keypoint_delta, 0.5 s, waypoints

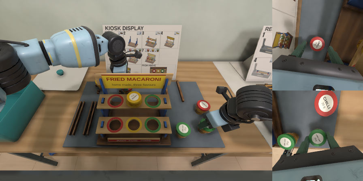R 291 456 203, -4 99 17, 97 -1 25, 55. L -49 424 410, 17 99 0, 0 0 -100, 74. Base. Head 0 50. Camera 520, 0 77 64, 100 0 0

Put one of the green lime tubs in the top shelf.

R477424508507499503488500498 L500500500 B500500500 E500500
